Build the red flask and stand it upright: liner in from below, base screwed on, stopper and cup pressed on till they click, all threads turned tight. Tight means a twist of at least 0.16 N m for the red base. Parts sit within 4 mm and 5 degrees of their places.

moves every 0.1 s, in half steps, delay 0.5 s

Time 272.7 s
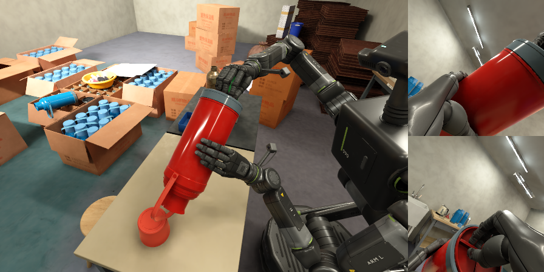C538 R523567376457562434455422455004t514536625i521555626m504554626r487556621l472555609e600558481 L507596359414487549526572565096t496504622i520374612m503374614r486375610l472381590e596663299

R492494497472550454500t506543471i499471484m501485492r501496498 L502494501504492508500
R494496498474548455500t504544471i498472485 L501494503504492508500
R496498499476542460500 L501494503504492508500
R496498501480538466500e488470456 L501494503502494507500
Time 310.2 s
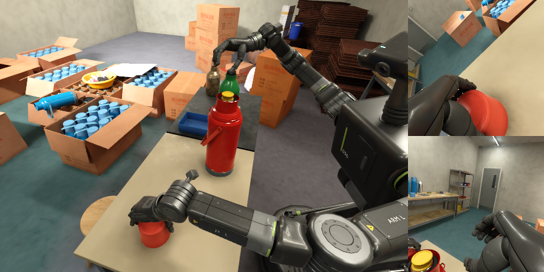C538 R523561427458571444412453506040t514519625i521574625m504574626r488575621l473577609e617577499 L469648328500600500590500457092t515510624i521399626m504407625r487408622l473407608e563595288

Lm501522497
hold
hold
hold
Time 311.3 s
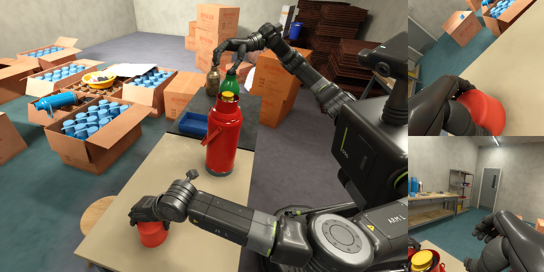C538 R522561428458571444412453506040t514519625i521574625m504574626r488575621l473577609e617577499 L469646328500600500590500457072t515496626i521410628m504408626r487409622l472409609e563594288

L530400534e506442519
L535402540
L538406543
L540412548500498500500
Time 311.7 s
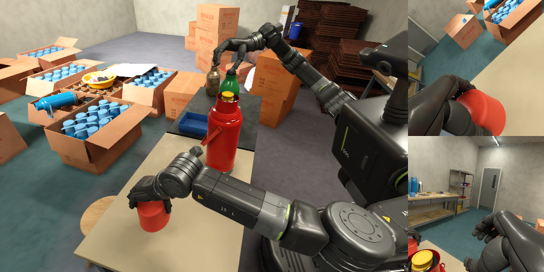C538 R523561428458571444412453506040t514519625i521574625m504574626r488575621l473577609e617576499 L472626332500600500590501457072t515496626i521410628m504408626r487409622l472409609e564584288

L545418554
L548420557
L552422558e513452536
L553428561e516454538
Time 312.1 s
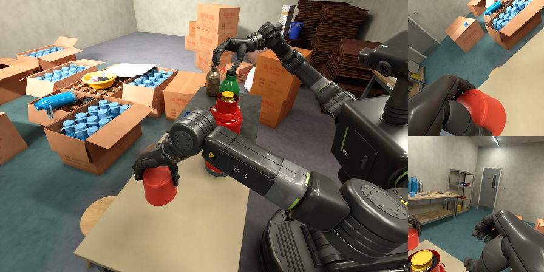C538 R523561428458571444412453506040t514519625i521574625m504574626r488575621l473577609e617577499 L478605340500600500591500457072t515496626i521410628m504408626r487409622l472409609e566572290

L556434564e513460541
L558442569e515462543
L560444572500498500500
L562450572
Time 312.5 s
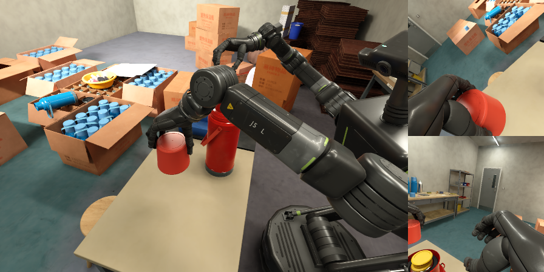C538 R523561428458571444412453506040t514519625i521574625m504574626r488575621l473577609e617577499 L486587351499600500591500458072t515496626i521410628m504408626r487409622l472409609e568562295

L562454572
L556462564
L548472557
L545478552
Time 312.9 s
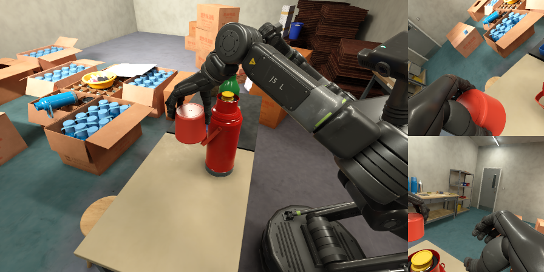C538 R522561428458571444412453506040t514519625i521574625m504574626r488575621l473577609e617577499 L498573366500600500591500458072t515496626i521410628m504408626r487409622l472409609e572552303

L545480552t500469499
L545480552e519482543
L544482549
L538484543
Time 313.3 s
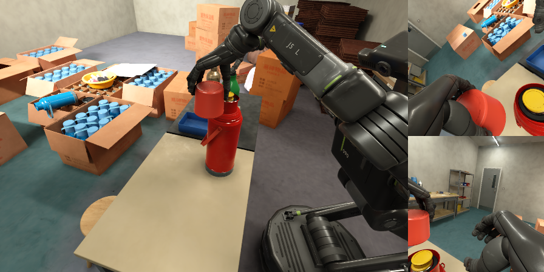C538 R523561428458571444412453506040t514519625i521574625m504574626r488575621l473577609e617577499 L510564382499600500591500459072t515496626i521410628m504408626r487409622l472409609e576546313

L532488535
L519492519
hold
hold
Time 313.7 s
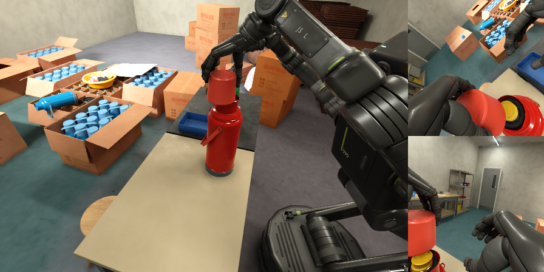C538 R522561428458571444412453506040t514519625i521574625m504574626r488575621l473577609e617577499 L520560393500600500591500459072t515496626i521410628m504408626r487409622l472409609e579543321

hold
hold
L500516500501500496500
L497536501502500494500
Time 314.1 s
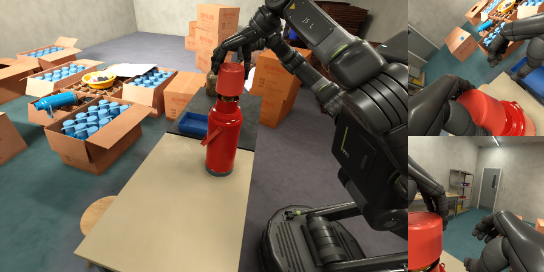C538 R523561428458571444412453506040t514519625i521574625m504574626r488575621l473577609e617576498 L526557402500600500591500459072t515496626i521410628m504408626r487409622l472409609e582541327

L498548499
L501550496e486510480
L504546495t500470500m501522498r500507501
L503538497
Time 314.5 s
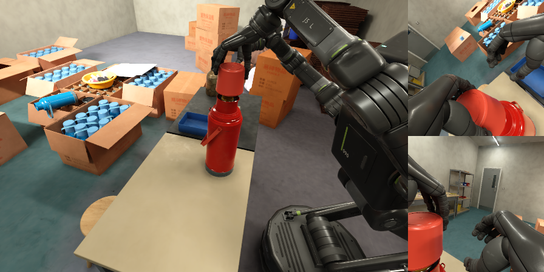C538 R523561427458571444412453506040t514519625i521574625m504574626r488575621l473577609e617576498 L526557401500600500591500459072t515496626i521410628m504408626r487409622l472409609e582541327

L503522499
Li499515500m501521497r500504500
hold
hold
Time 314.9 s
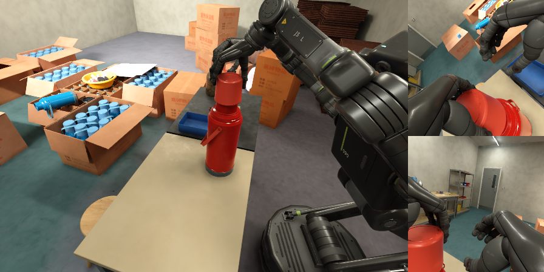C538 R522561428458571444412453506040t514519625i521574625m504574626r488575621l473577609e617576498 L525567402502600500591498459073t515497626i521410628m504407625r487409621l472409609e579544323

hold
L501498496
L501496496
hold
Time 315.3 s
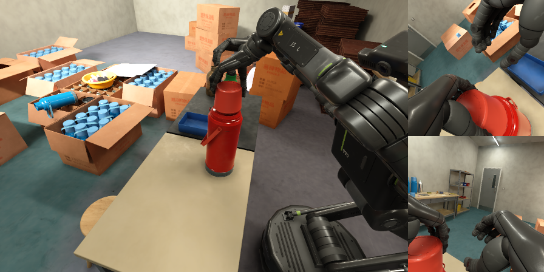C538 R523561428458571444412453506040t514519625i521574625m504574626r488575621l473577609e617576499 L525573402502600501591498459076t515500626i521410627m504407626r487410622l472409609e577545321

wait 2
L502502501499500504500
L500508500495500507500
L502516501
L503520499
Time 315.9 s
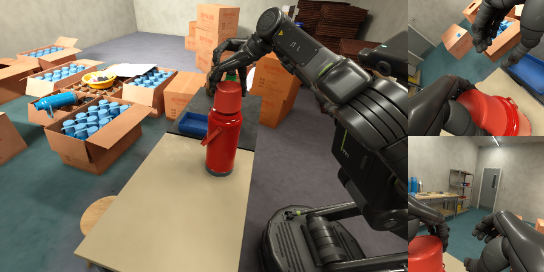C538 R523561428458571444412453506040t514519625i521574625m504574626r488575621l473577609e617576499 L525572402502600501591498459078t515500626i521409627m504406626r487409622l472409609e577545321

L501524496
L499528496
L499528497
Lt501460499m501517498r501505500
L499516497
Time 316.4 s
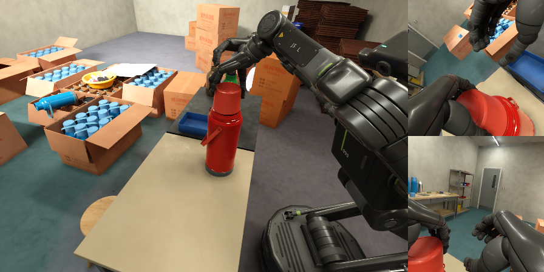C538 R523561428458571444412453506040t514519625i521574625m504574626r488575621l473577609e617576499 L525574402499600499591500459078t515500626i521409627m504406626r487409622l472409609e577545321

L499508496
L499502497
L499496497
L501496496
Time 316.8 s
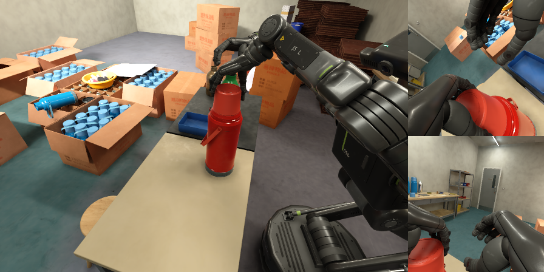C538 R523561428458571444412453506040t514519625i521574625m504574626r488575621l473577609e617576498 L525576402497600499591502459078t515500626i521409627m504405626r487408622l472409609e577546320

hold
hold
L503496497
hold
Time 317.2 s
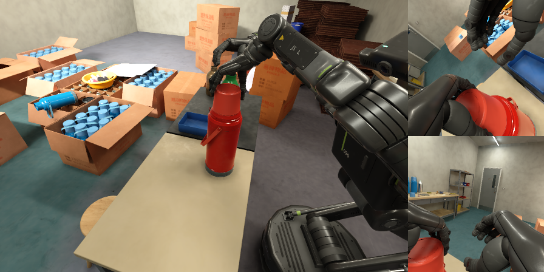C538 R522562428458571444412453506040t514519625i521574625m504574626r488575621l473577609e617577498 L525575402498600499591501459077t516499626i521409627m503405626r487408622l472409609e577546321

Lt500472500i499513501m501514499r501504500
L503494497t500491501i500504500m500505500r500502500
L503492497t500501500i500499500m500499500r500499500
L501490498t500501500m500499500r500499500l500498500
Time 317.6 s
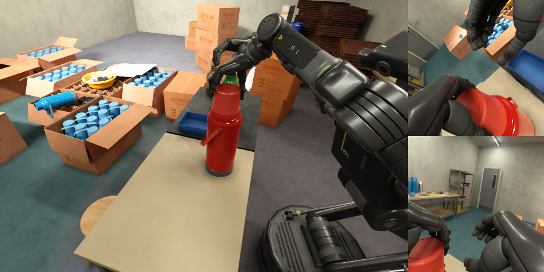C538 R523561428458571444412453506040t514519625i521574625m504574626r488575621l473577609e617577498 L525575402499600499591501459077t516498626i521408627m503404626r487407622l472409609e577546321

L501484498t499501500i500499501m500498500r500498500l500498499
L503468497t499501500i500499500m500498500r500498500l500497499e512488515
L505450498t499505499i500494499m500493500r500493500l500493497
L506436494t499515494i499486495m500487497r500484497l499486493
L514434486t499520491i499481492m501484493r501482495l499480488
L530442468t499515493i500483492m501488494r501485494
